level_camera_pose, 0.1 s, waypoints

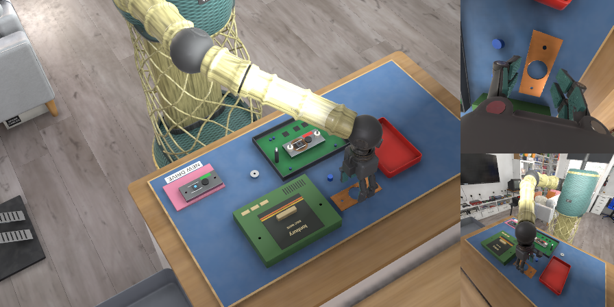R 229 1377 935, 0 100 0, 49 0 -87, 67. Camera 1429, -7 79 61, 100 9 0
R557844484500600500549500413067

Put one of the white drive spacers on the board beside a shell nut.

R554830489499600500550501413067
